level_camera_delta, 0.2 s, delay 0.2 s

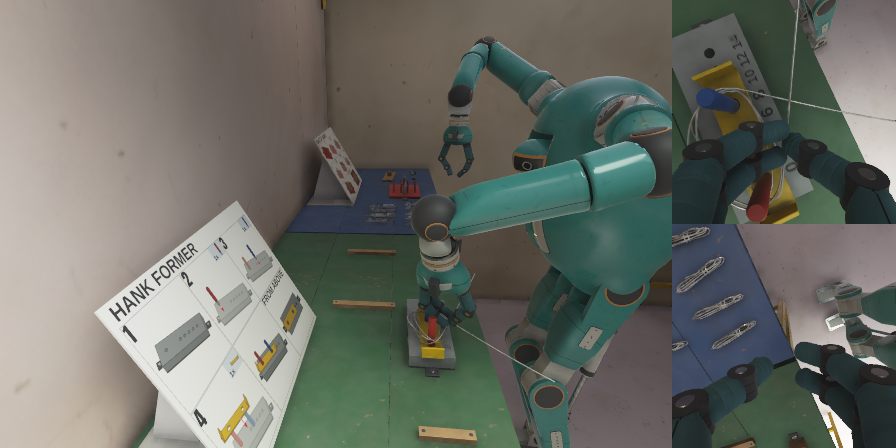R 380 304 1344, 0 100 0, 88 0 -47, 16, tips 0 -17 145, 12 16 147, -12 16 147. L 195 423 668, 22 93 30, 82 -1 -57, 0, tips 0 7 145, 12 -4 144, -12 -5 144. Base. Camera 494, -1 33 94, 100 3 0

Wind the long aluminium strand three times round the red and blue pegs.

R500500500500500500501t500500500i500500500m500500500 L500500500500500500519t500513501i500485503m500486503 B500500500
